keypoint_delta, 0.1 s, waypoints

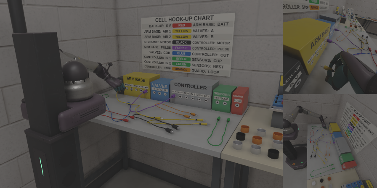R -161 459 1571, 25 90 37, 83 0 -56, 1, tips 17 35 107, 19 56 108, 7 45 63, -10 43 56, -22 42 50. Base. Camera 509, -1 29 96, 100 4 0

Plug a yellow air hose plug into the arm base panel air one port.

R504504504503500498496500503t502509495i502490493m500500500r500500499l500500500 B500500500
